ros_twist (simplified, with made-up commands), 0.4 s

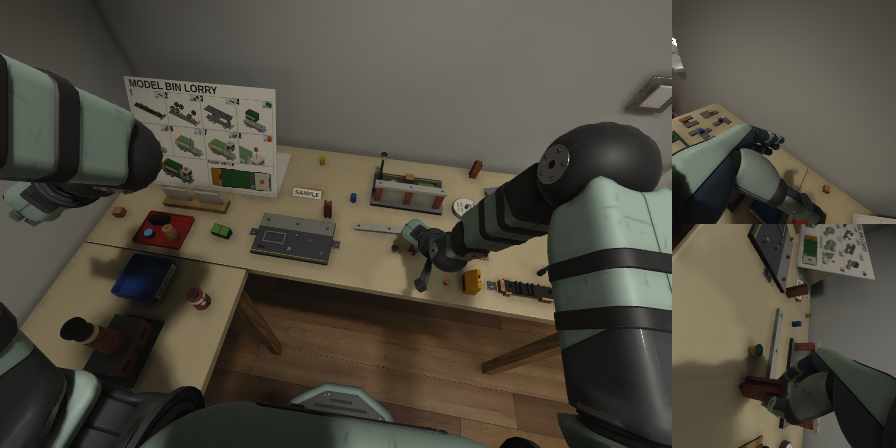R 536 -145 904, 34 -32 -88, 69 73 0, 7, tips 13 25 104, 13 53 105, 5 37 59, -9 34 52. L 361 452 1242, 66 55 -51, 72 -65 24, 81, tips 13 10 103, 18 -89 104, 3 -89 105, -11 -90 102. Base. Head 8 56. Camera 125 10 1567, 55 7 -83, 13 -99 0

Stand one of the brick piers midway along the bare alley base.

right_twist: {linear: {x: -0.005, y: 0.004, z: 0.091}, angular: {x: 0.00, y: -0.01, z: 0.09}}
right_gripper: {position: 0.000}
right_thumb: {thumb_x: 0.000, thumb_y: 0.000, thumb_z: 0.000}
right_index: {index_x: 0.000, index_y: 0.000, index_z: 0.000}
right_middle: {middle_x: 0.000, middle_y: 0.000, middle_z: -0.009}
right_ring: {ring_x: 0.000, ring_y: 0.001, ring_z: -0.005}
left_twist: {linear: {x: 0.000, y: 0.000, z: 0.000}, angular: {x: 0.00, y: 0.00, z: 0.00}}
left_gripper: {position: 0.081}
left_thumb: {thumb_x: 0.000, thumb_y: 0.000, thumb_z: 0.000}
left_index: {index_x: 0.000, index_y: 0.000, index_z: 0.000}
left_middle: {middle_x: 0.000, middle_y: 0.000, middle_z: 0.000}
left_ring: {ring_x: 0.000, ring_y: 0.000, ring_z: 0.000}
cmd_vel: {linear: {x: 0.000, y: 0.000}, angular: {z: 0.000}}
head: {pan: 0.00, tilt: 0.00}
